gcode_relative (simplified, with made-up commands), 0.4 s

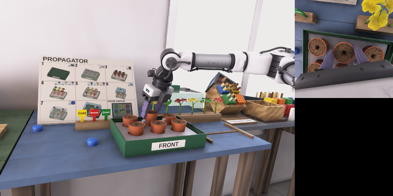R 709 231 82, 28 19 -94, 55 -84 0, 53. Base. Camera -7 375 301, 96 -17 -21, -16 -98 8

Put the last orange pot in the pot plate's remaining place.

G91 G1 X0.4 Y0.0 Z-5.2 A0.0 B0.0 C0.0 S43.4
